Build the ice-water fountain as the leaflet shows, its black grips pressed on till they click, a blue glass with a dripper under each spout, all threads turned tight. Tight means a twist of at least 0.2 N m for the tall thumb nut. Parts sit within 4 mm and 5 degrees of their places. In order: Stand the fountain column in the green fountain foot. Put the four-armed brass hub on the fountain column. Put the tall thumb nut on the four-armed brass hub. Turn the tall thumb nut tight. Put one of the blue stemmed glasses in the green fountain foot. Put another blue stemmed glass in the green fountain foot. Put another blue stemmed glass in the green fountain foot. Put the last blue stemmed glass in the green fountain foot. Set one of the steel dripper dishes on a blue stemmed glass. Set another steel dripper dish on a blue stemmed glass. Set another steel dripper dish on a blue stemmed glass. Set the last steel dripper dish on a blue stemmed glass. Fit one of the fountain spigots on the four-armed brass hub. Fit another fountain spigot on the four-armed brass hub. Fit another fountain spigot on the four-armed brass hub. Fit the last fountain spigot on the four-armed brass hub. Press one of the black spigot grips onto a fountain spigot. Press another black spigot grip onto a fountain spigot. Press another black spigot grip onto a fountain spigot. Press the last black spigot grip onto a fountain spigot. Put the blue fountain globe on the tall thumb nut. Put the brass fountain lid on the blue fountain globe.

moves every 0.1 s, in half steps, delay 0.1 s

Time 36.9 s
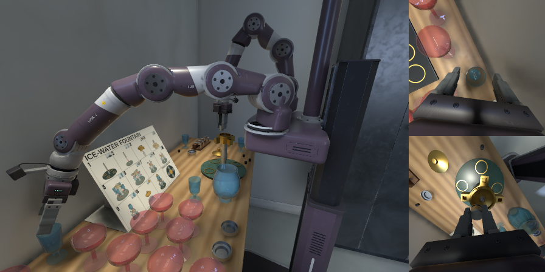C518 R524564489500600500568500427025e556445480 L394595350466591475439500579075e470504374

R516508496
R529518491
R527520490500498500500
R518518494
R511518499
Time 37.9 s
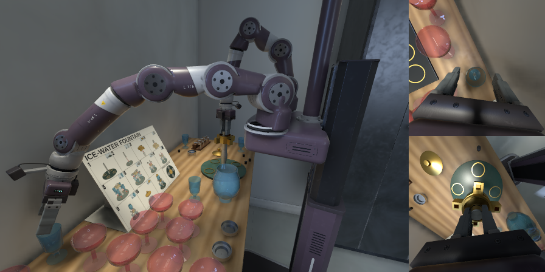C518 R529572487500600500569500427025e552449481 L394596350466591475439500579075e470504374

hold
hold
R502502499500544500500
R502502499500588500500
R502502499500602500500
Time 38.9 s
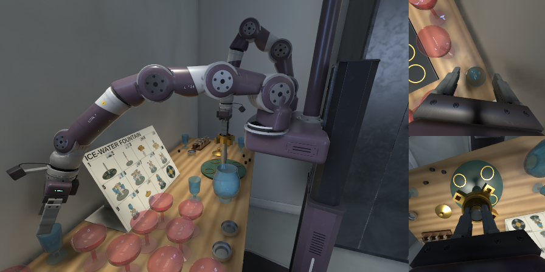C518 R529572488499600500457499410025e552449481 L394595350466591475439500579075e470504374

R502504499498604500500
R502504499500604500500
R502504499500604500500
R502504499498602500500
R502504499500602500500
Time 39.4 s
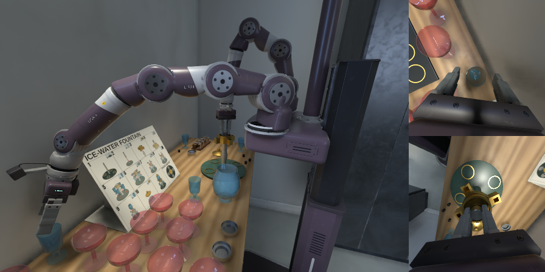C518 R529572488499600500401499486025e552449481 L394596350466591475439500579075e470504374

R502504499500604500500
R502504499498604500500
R502504499498604500500
R502504499500602500500
R502504499500602500500
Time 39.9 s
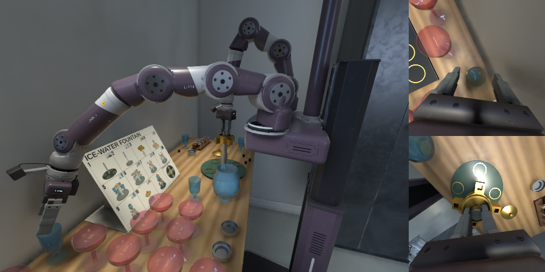C518 R529572488499600500433499575025e551449481 L394596350466591475439500579075e470504374

R502504499498604500500
R502504499498596500500
R502504499500560500500
R502504499500522500500
hold
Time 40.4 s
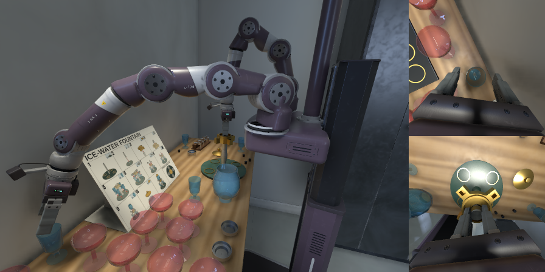C518 R529572488499600501502499600025e551449481 L394596350466591475439500579075e470504374

hold
R502504499498500500511
hold
hold
hold
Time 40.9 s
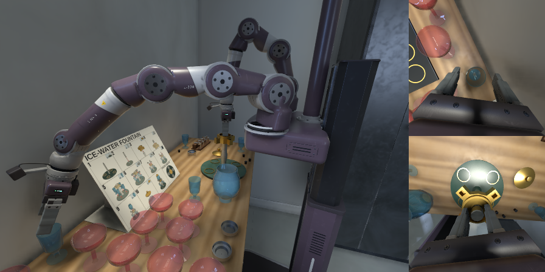C518 R529573487500600500503500600036e551449481 L394596350466591475439500579075e470504374

R504498501500494500500
R506498501500456500500
R504498501500414502500
R502498500500398502500
R502498500500396500500
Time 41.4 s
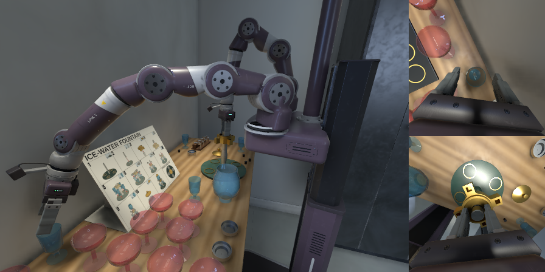C518 R529573487499600500460500592036e551449481 L394596350466591475439500579075e470504374

R501500502500394500500
R503500503500394500500
R504498501500396500500
R502498500500396500500
R502500500500394500500
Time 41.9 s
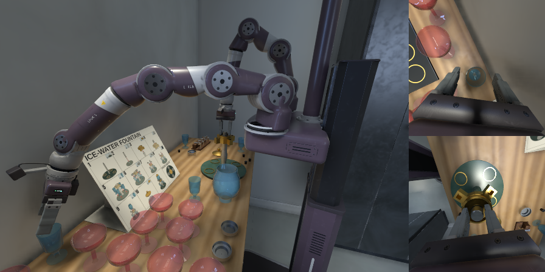C518 R529573487500600500401500515036e551449481 L394596350466591475439500579075e470504374

R504500501500394500500
R504498501500396500500
R504498501500396500500
R502500500500394500500
R502500500500394500500
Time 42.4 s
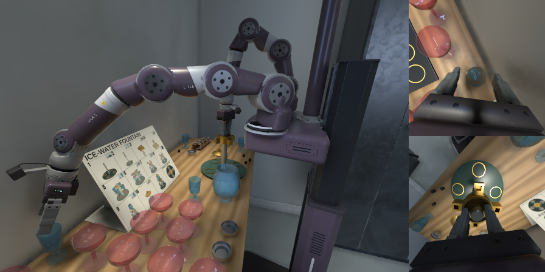C518 R529573487499600500435500424036e551449481 L394596350466591475439500579075e470504374

R504498501500396500500
R504498501500396500500
R502500500500396500500
R502500500500396500500
R504498501500394500500
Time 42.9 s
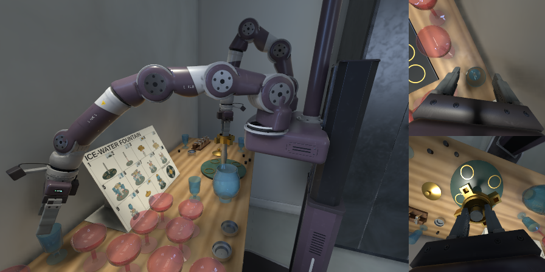C518 R529573487499600500530500404036e551449481 L394596350466591475439500579075e470504374

R504498501500394500500
R504498501500396500500
R502500500500396500500
R502500500500394500500
R502498500500394500500
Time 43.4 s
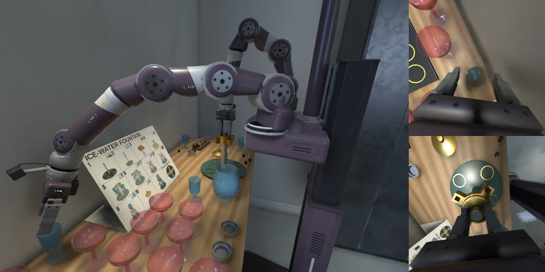C518 R529573487500600500597500474036e551449481 L394596350466591475439500579075e470504374

R502498500500396502500
R504500501500400502500
R503498503500426500500
R501498502500456500500
R502498500500480502500
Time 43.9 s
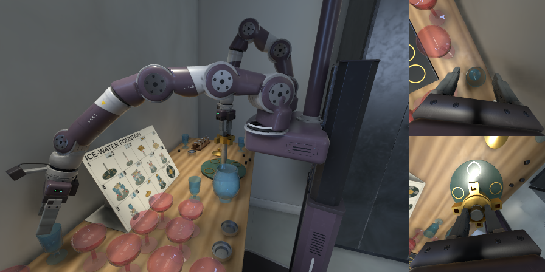C518 R529573488500600500583500556036e551449481 L394596350466591475439500579075e470504374

hold
hold
R502500500
R502500500500500500464
hold
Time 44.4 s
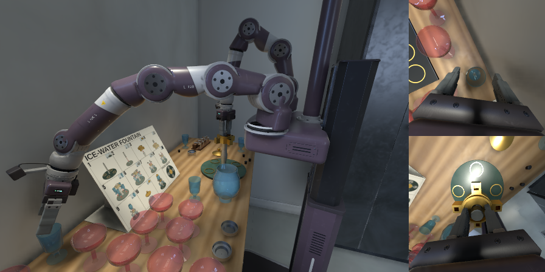C518 R529573487499600500580501560035e551449481 L394596350466591475439500579075e470504374

hold
hold
R502498500500508500500
R502498500500546500500
R502498500500588500500
R502498500500604500500
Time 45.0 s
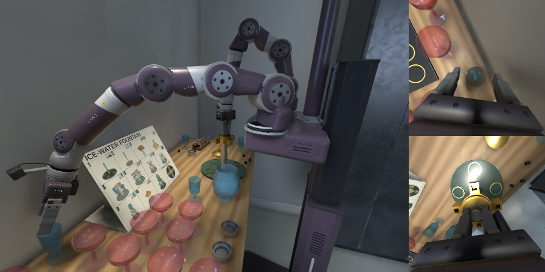C518 R529573487499600500588501547025e551449481 L394596350466591475439500579075e470504374

R502498500500606500500
R502498500500608500500
R502498500500608500500
R502498500500608500500
R504498501500608500500
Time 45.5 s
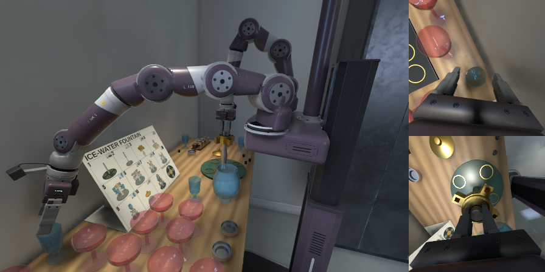C518 R529573487499600500586501449025e551449481 L394596350466591475439500579075e470504374

R504498501498608500500
R504498501498608500500
R504498501500608500500
R504498501500608500500
R504498499498606500500
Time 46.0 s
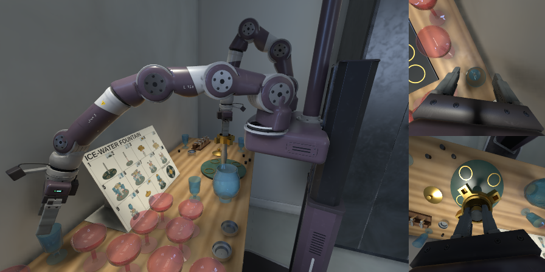C518 R529573488499600501500501400025e551450481 L394596350466591475439500579075e470504374

R504498499498606500500
R502498499500608500500
R502498499500608500500
R502498499500608502500
R502498499500608502500
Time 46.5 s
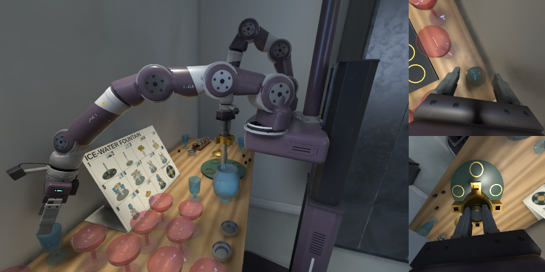C518 R529573488500600500414500448025e551450481 L394595350466591475439500579075e470504374

R502496499500608502500
R502496499500608502500
R502496499500608502500
R502496499500608502500
R502496499500608502500
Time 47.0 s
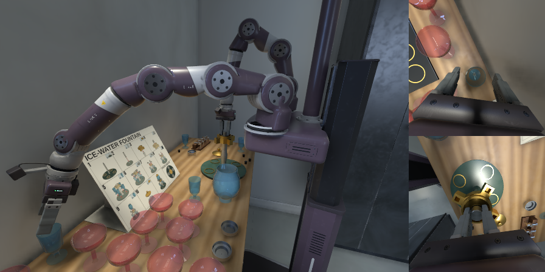C518 R529573488500600500412500547025e551450481 L394596350466591475439500579075e470504374

R500496498500608500500
R500496498500608500500
R500496500500600502500
R500496500500562502500
hold
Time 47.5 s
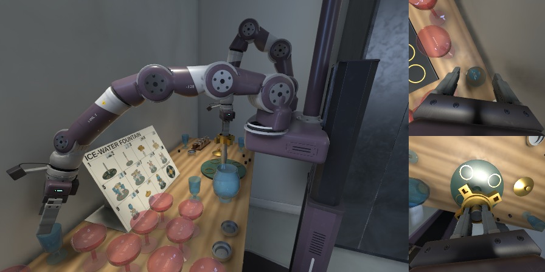C518 R529573488500600500494500600025e551450481 L394595350466591475439500579075e470504374

hold
hold
R500496500500500500511
hold
hold
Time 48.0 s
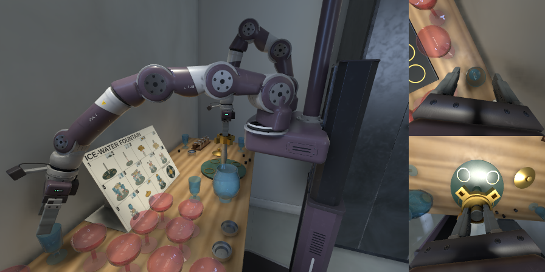C518 R529573488500600500503500600036e551450481 L394596350466591475439500579075e470504374

hold
R506500501500476502500
R504500501500434502500
R502498500500404500500e494498499
R502498500502396500500
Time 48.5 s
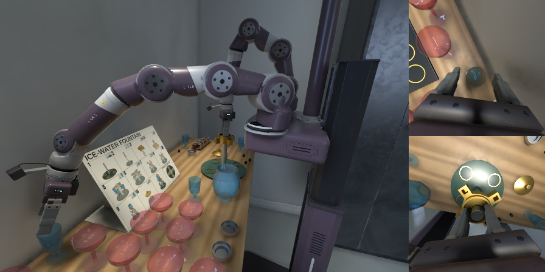C518 R529573488499600500479500598036e551450481 L394596350466591475439500579075e470504374

R502500500500396500500
R504500501500396500500
R504498501500396500500
R504498501500396500500
R504498501500394500500
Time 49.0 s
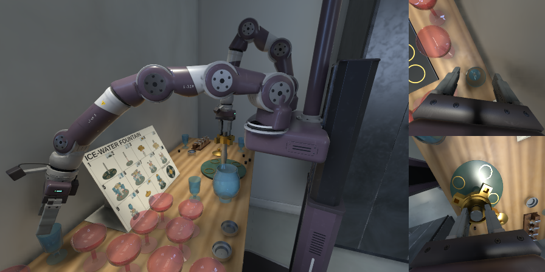C518 R529573487499600500406499535036e551449481 L394596350466591475439500579075e470504374

R504498501500394500500
R502500500500396500500
R502500500500396500500
R504498501500396500500
R504498501500396500500
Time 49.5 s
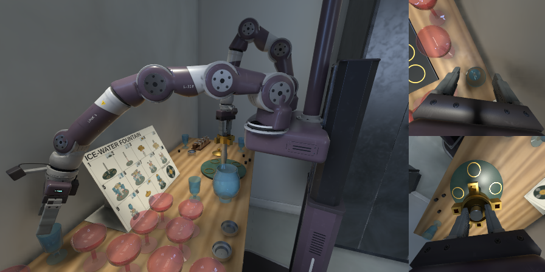C518 R529573487499600500421500439036e551449481 L394596350466591475439500579075e470504374

R502498500500396500500
R502500500500396500500
R504500501500396500500
R504498501500394500500
R504498501500394500500
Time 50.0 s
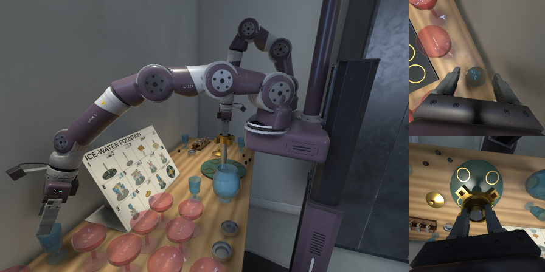C518 R529573487499600500508500400036e551449481 L394596350466591475439500579075e470504374

R504498501500396500500
R502498500500396500500
R502500500500396500500
R502500500502396500500
R502498500501396502500
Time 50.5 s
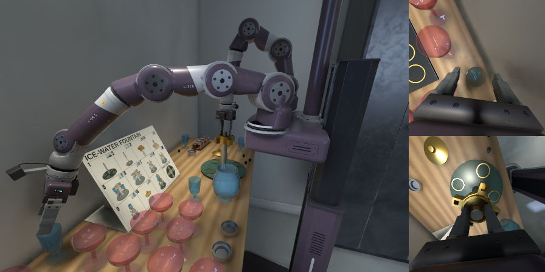C518 R529573487500600500589500454036e551450481 L394596350466591475439500579075e470504374

R502498500500396502500
R503498503500396500500
R503498503500396500500
R502498500500396500500
R502498500500412500500
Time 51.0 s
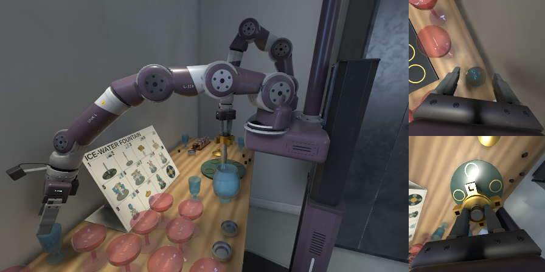C518 R529573488500600500586500550036e551449481 L394596350466591475439500579075e470504374

R502496500500442500500
R502496500500470502500
R502498500500488502500
hold
hold
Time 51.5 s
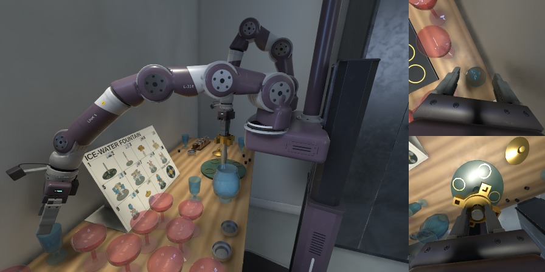C518 R529572487499600500552500585036e552449481 L394596350466591475439500579075e470504374

hold
R504498501500500500464
hold
hold
hold
R502498500500508500500
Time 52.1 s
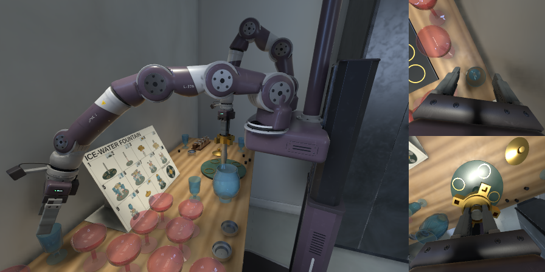C518 R529572488499600500552500585026e552449481 L394596350466591475439500579075e470504374

R502498500500546500500
R502498500500586500500
R502498500500604500500
R500498500500608500500
R500498500500608500500
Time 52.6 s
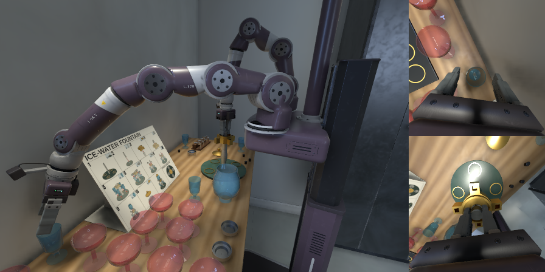C518 R529572488499600500589500545025e552449481 L394596350466591475439500579075e470504374

R500498500500606500500
R500498500500606500500
R500498500500606500500
R500498500500606500500
R500498500500608500500
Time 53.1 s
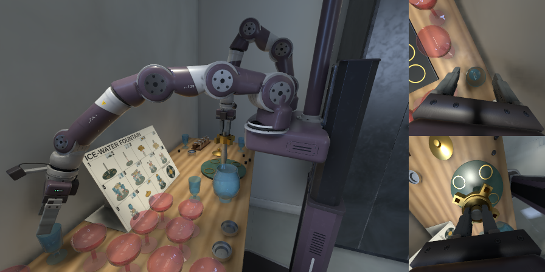C518 R529572488500600500585501447025e552449481 L394596350466591475439500579075e470504374

R500498500500608500500
R500498500500606500500
R500498500500606502500
R500498500500606502500
R500498500500608500500
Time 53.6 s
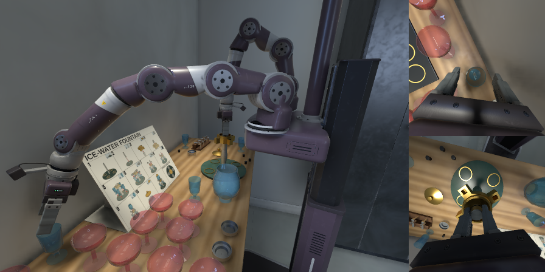C518 R529572488500600500499500400025e552449481 L394596350466591475439500579075e470504374

R500498500500608502500
R500498500500606502500
R500498500500606500500
R500498500500608500500
R500498500500608502500
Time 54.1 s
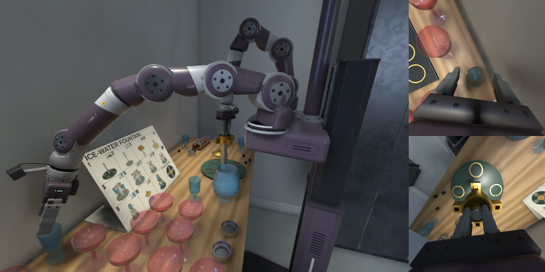C518 R529572488500600500414500449025e552449481 L394596350466591475439500579075e470504374

R500498500500606500500
R500498500500606500500
R500498500500608500500
R500498500500608500500
R502496500500606500500
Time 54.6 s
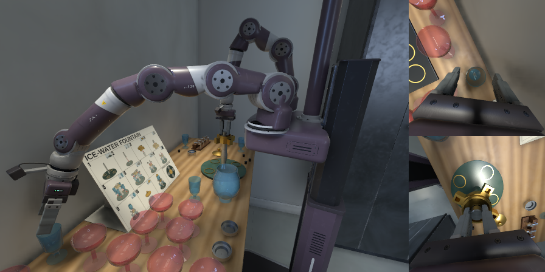C518 R529572488500600500412500548025e552449481 L394596350466591475439500579075e470504374

R502496500500606500500
R502496500500608500500
R502496500500600500500
R502496500500560500500
R502496500500520500500
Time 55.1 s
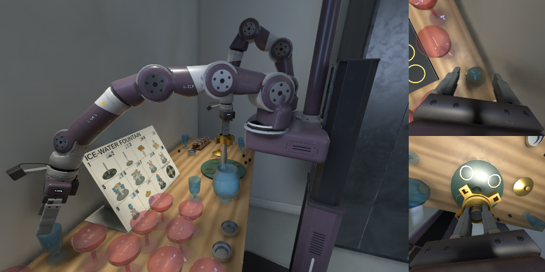C518 R529572488499600500494500600025e552449481 L394596350466591475439500579075e470504374

hold
hold
R502496500500500500510
hold
hold
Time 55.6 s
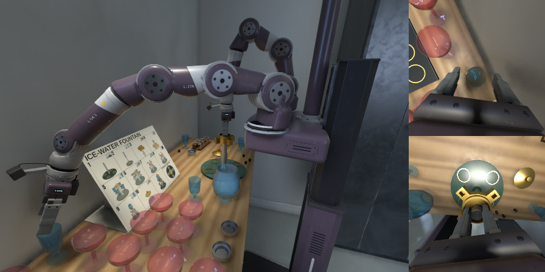C518 R529572488499600500503500600036e552449481 L394596350466591475439500579075e470504374

hold
R504500501500492500500
R504500501500456500500
R502500500500416500500
R502498500500398500500
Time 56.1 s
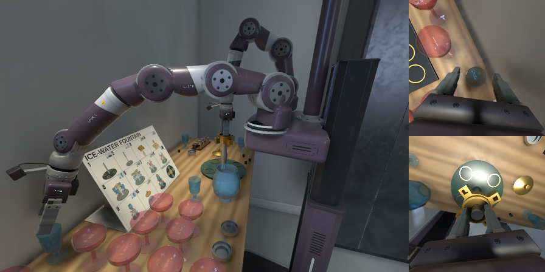C518 R529572488500600500479500598035e552449481 L394596350466591475439500579075e470504374

R504498501500396500500
R504498501500396500500
R504500501500396500500
R504500501500396500500
R502500500500394500500
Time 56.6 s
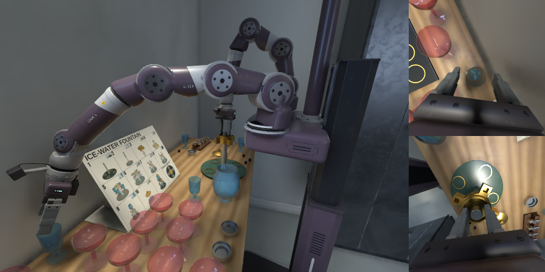C518 R529572488500600501406499535035e552449481 L394596350466591475439500579075e470504374

R502498500500394500500
R504498501498396500500
R504498501498396500500
R502500500500396500500
R502500500500396500500
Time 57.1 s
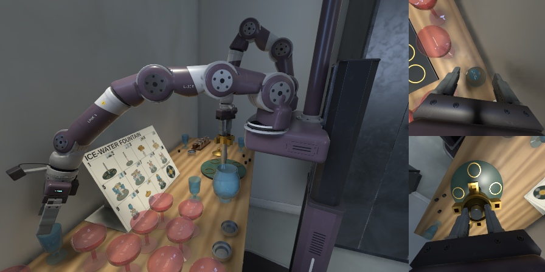C518 R529572488500600500420500439035e552449481 L394596350466591475439500579075e470504374

R504498501500396500500
R504498501500396502500
R504498501500396500500
R502498500500394500500
R502500500500394500500
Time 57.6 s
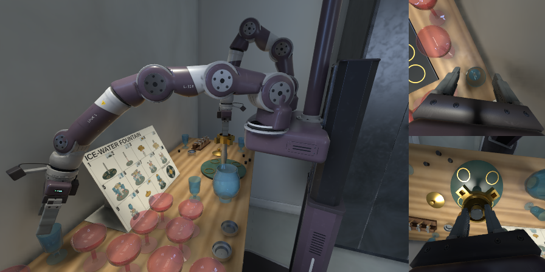C518 R529572488500600500509500400035e552449481 L394596350466591475439500579075e470504374

R504500501500396500500
R504498501500396500500
R502498500500396500500
R502500500500396500500
R504500501500396502500
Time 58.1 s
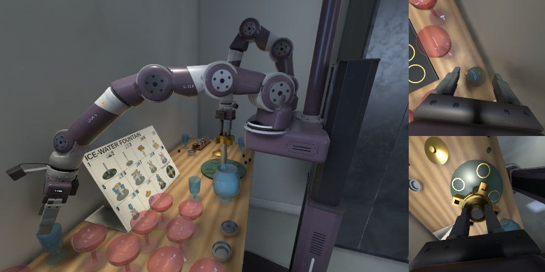C518 R529572487500600500589500454035e552449481 L394596350466591475439500579075e470504374

R504498501500396502500
R504498501500394500500
R502498500500394500500
R502498500500396502500
R502498500500402502500
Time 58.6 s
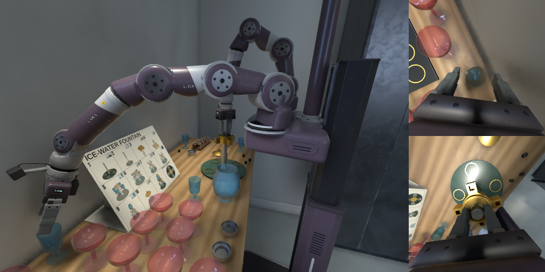C518 R529572487500600500586500551035e552449481 L394596350466591475439500579075e470504374

R504500501500426500500
R503500503500456500500
R501500502500480500500
R502500500
hold
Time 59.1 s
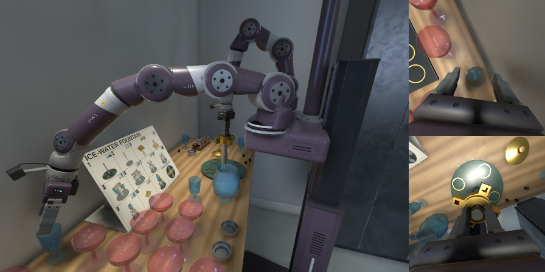C518 R529572488500600500552500586035e552450481 L394596350466591475439500579075e470504374

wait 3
R504498501
hold
hold
R504500501500500502464
hold
hold
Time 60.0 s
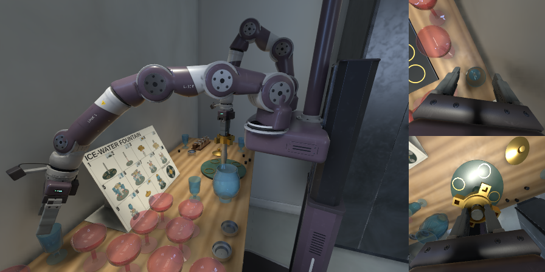C518 R529572487499600500552500585035e552450481 L394596350466591475439500579075e470504374

hold
hold
hold
hold
hold
R502498500500508500500
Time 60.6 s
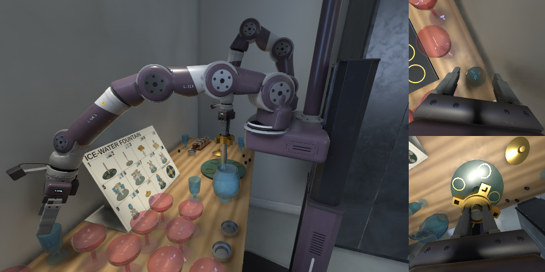C518 R529572488499600500552501585026e552450481 L394596350466591475439500579075e470504374

R502498500500546500500
R502498500500586500500
R502498500500604500500
R502498500500606500500
R502498500500606500500
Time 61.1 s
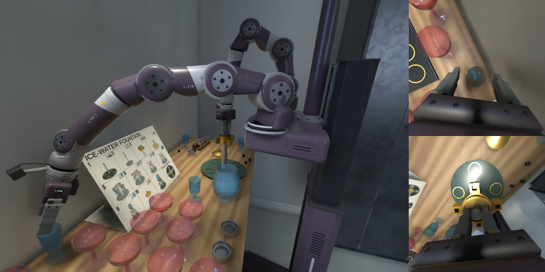C518 R529573488499600500589501545026e552450481 L394596350466591475439500579075e470504374

R502498500500608500500
R502498500500608500500
R502498500500606500500
R502498500498606500500
R502498500498608500500
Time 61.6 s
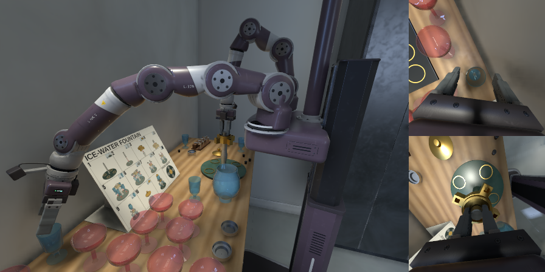C518 R529573488499600500585501447026e552450481 L394596350466591475439500579075e470504374

R502498500500608500500
R502498500500606500500
R502498500498606500500
R502496500498608500500
R502496500500608500500
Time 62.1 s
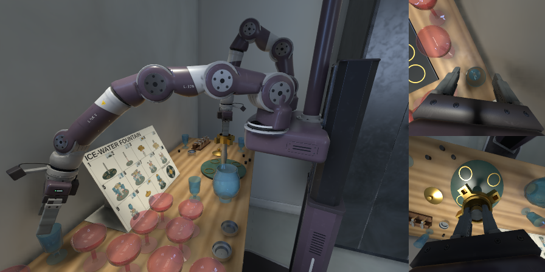C518 R529573488499600500499500400026e552450481 L394596350466591475439500579075e470504374

R502496500500608500500
R502496500500608500500
R502496500500606500500
R502496500500606500500
R502496500500606500500
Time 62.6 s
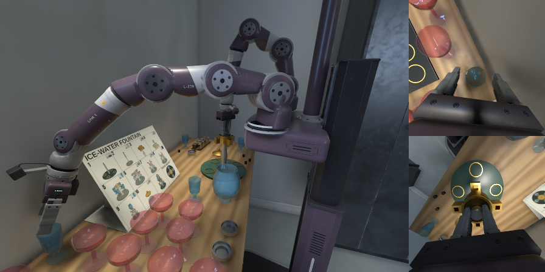C518 R529573488500600500414500450026e552450481 L394596350466591475439500579075e470504374

R502496500500606502500
R502496500500608502500
R502496500500608500500
R502496500500606500500
R502496500500606500500
